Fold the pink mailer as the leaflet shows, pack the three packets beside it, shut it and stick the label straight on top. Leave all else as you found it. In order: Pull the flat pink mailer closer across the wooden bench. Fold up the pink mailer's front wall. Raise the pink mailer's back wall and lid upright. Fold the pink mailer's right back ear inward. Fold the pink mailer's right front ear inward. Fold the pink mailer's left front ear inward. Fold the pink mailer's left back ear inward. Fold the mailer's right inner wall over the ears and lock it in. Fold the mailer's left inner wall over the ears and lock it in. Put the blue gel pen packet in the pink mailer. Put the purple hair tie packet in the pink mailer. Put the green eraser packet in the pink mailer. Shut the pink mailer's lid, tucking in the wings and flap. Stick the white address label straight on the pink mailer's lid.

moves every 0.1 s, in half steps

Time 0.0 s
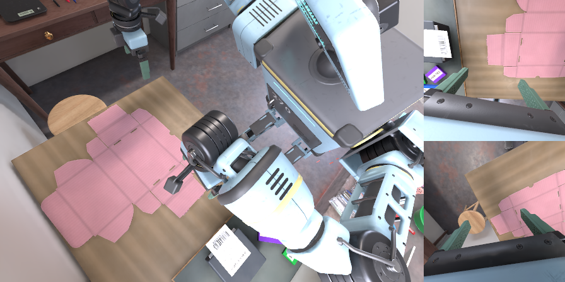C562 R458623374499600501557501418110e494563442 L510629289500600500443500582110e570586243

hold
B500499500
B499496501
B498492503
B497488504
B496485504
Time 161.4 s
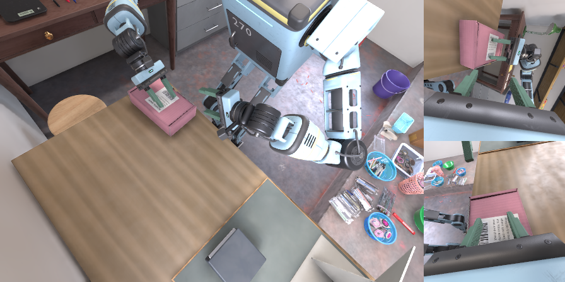C562 R479653365558564450437496422055e437616467 L511633353432547557469412536070e621631313

R474454517
R468458527502500501506
R454460538
R439462548500500500504
R428464560
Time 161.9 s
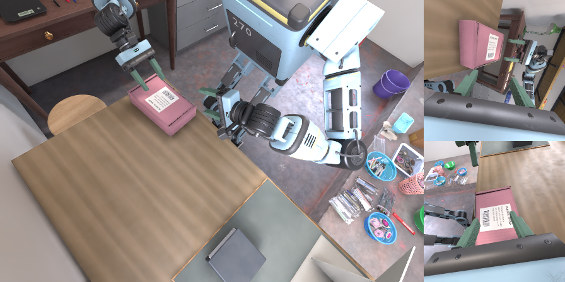C562 R467642375558565450437496422066e435610477 L511633353432547557469412536070e621631313

R419468566500500500504
R416472569e502472559
R421478567
R452486542
R486496513
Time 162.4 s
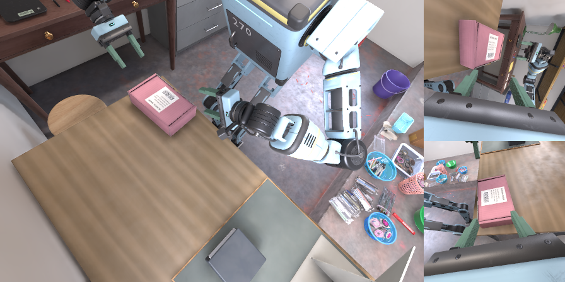C562 R449636390558565450437496422070e436604491 L511633353432547557469412536070e621632313

hold
hold
hold
hold
hold
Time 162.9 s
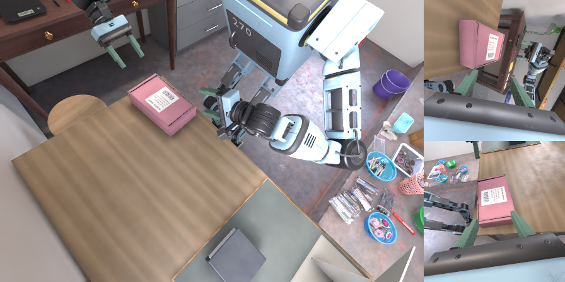C562 R449636390558565451437496422070e436604491 L511633353432547557469412536070e621631313

hold
hold
hold
hold
hold
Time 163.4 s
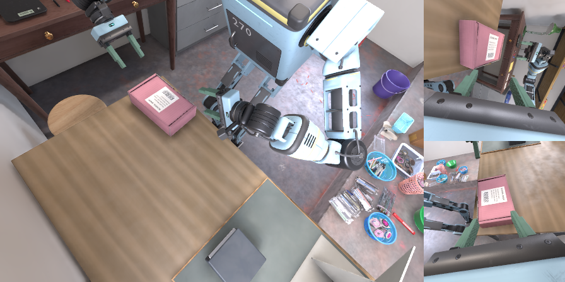C562 R449636390558565451437496422070e436604491 L511633353432547557469412536070e621631313

done
